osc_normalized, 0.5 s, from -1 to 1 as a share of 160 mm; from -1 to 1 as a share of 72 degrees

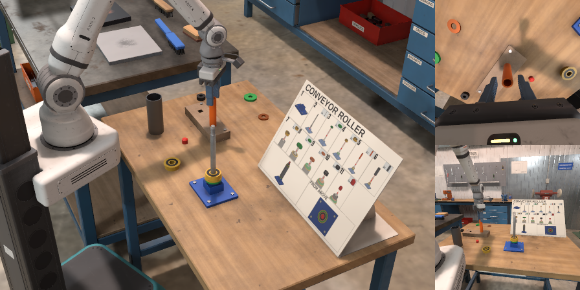R 473 -192 934, 0 0 -100, -94 -35 1, 41. Camera -757 -1294 1943, 61 54 -59, 66 -75 0

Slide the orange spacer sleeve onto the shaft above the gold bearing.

[-0.002, -0.001, -0.059, 0.000, 0.000, 0.000, 0.25]
